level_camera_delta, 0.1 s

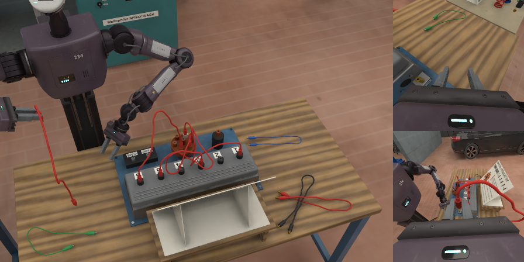R -501 993 921, 78 46 42, 47 0 -88, 14. L -378 1476 1136, -46 69 -55, -76 0 64, 46. Base. Camera 1590, 1 76 65, 100 -1 0

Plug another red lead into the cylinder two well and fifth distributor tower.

R490529535495500508486 L500500500 B500500500
